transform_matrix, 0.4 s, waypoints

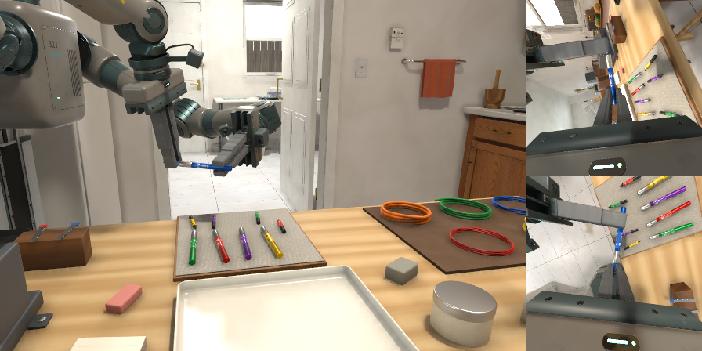R 467 -341 132, 10 24 -97, -36 -90 -26, 7. L 564 -374 126, -38 -89 -26, 9 24 -97, 10. Camera 611 -1061 296, 5 96 -27, 100 -5 0
right matrix: 0.926 -0.364 0.097 0.467 -0.377 -0.896 0.236 -0.341 0.000 -0.255 -0.967 0.132; gripper: 0.007
left matrix: -0.921 0.095 -0.377 0.564 0.389 0.239 -0.890 -0.374 0.006 -0.966 -0.257 0.126; gripper: 0.010

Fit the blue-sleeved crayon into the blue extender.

right matrix: 0.926 -0.367 0.088 0.465 -0.377 -0.895 0.240 -0.340 -0.010 -0.255 -0.967 0.132; gripper: 0.020
left matrix: -0.925 0.095 -0.368 0.566 0.380 0.239 -0.894 -0.374 0.003 -0.966 -0.257 0.125; gripper: 0.000
